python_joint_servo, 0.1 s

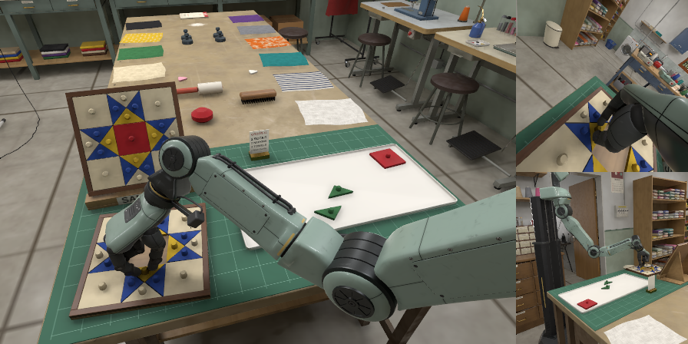R joints -11 30 80 29 -87 -50, 673 224 34, 0 0 -100, 42 91 0, 4, tips 19 40 148, 22 73 150, 9 54 75, -14 52 67. Torso joints 653. Base. Camera 245 339 583, 53 -57 -63, -73 -69 0
arm.servo_j([-0.186, 0.520, 1.404, 0.513, -1.520, -0.874])
arm.gripper.move(0.004)
arm.move_thumb(0.019, 0.040, 0.148)
arm.move_index(0.022, 0.073, 0.150)
arm.move_middle(0.009, 0.054, 0.075)
arm.move_ring(-0.014, 0.052, 0.067)
torso.move(0.653)
base.move(0.000, 0.000, 0.000)

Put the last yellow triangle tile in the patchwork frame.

arm.gripper.move(0.010)
arm.move_thumb(0.020, 0.036, 0.148)
arm.move_index(0.021, 0.077, 0.150)
arm.move_middle(0.009, 0.054, 0.076)
